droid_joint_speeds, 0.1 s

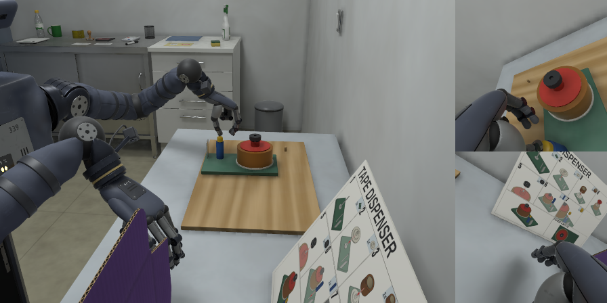R joints 78 27 -65 110 -131 102 -110, 537 -63 119, 0 0 -100, 100 0 0, 96, tips 15 -12 123, 21 106 124, 4 106 125, -13 107 122, -28 104 102. L joints -12 69 38 121 50 -101 52, 403 527 113, 1 0 -100, -71 -71 0, 23, tips 14 -29 124, 24 -67 125, 6 -67 125, -10 -40 66, -22 -39 59. Torso joints 554. Base. Camera 918 -535 556, -40 83 -40, 90 43 -1

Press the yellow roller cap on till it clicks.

[0.00, 0.01, 0.00, 0.01, 0.00, 0.00, 0.00, 0.00, 0.000, 0.000, 0.000, 0.000, 0.000, 0.000, 0.000, 0.000, 0.000, 0.000, 0.000, 0.000, 0.000, 0.000, 0.000, 0.06, 0.07, 0.04, -0.02, 0.09, -0.08, -0.01, 0.71, 0.008, 0.017, 0.010, 0.000, 0.000, 0.000, 0.000, 0.000, 0.000, 0.000, 0.000, 0.000, 0.000, 0.000, 0.000, 0.000, 0.000, 0.000, 0.00]
